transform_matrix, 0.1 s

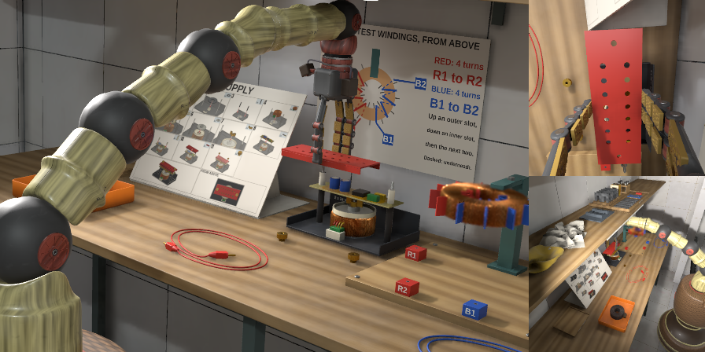R 828 34 170, 0 0 -100, 100 -3 0, 71. Base. Camera -681 -995 585, 76 60 -25, 63 -77 6
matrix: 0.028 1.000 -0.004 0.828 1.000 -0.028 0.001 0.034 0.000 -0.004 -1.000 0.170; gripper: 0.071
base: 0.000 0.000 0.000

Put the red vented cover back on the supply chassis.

matrix: 0.028 1.000 -0.005 0.837 1.000 -0.028 0.000 0.022 0.000 -0.005 -1.000 0.170; gripper: 0.062
